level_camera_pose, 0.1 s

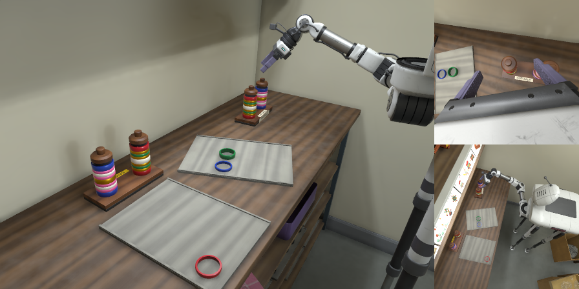R 205 331 1333, -63 77 9, 15 0 99, 110. Base. Camera 588, 1 47 88, 100 -3 0
R551583583437577509515500599110 B500500500

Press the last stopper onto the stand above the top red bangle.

R557578583437577509515501599110
